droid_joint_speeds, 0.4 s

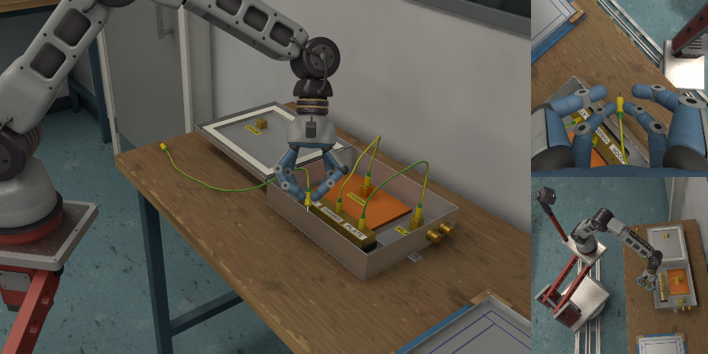R joints 80 33 87 -31 65 -160, 274 -613 156, -46 -5 -89, -8 100 -2, 30, tips 18 -23 130, 18 23 131, -18 11 147, -18 -11 147. Torso joints 404. Base. Camera -618 -659 758, 84 12 -54, 15 -99 2

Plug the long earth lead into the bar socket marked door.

[0.07, -0.07, -0.18, 0.62, 0.18, 0.07, 0.76, 0.000, 0.000, 0.000, 0.000, 0.000, 0.000, 0.000, 0.000, 0.000, 0.000, 0.000, 0.000, 0.000, 0.000, 0.000, 0.000]
